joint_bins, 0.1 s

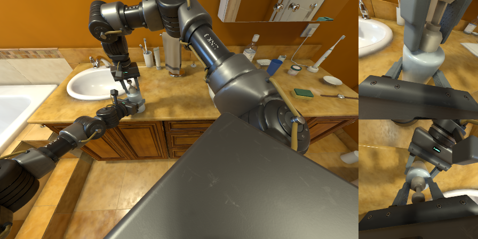R joints 112 23 -117 75 -77 24 165, 617 -258 146, 0 0 -100, 43 90 0, 47. L joints 74 -6 -102 64 -3 -8 -97, 620 -264 70, 39 -86 -34, -91 -42 0, 68. Torso joints 677. Camera 101 -54 543, 42 -45 -79, -73 -68 0

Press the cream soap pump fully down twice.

131 127 124 129 131 131 129 110 127 128 128 128 128 128 128 137 129
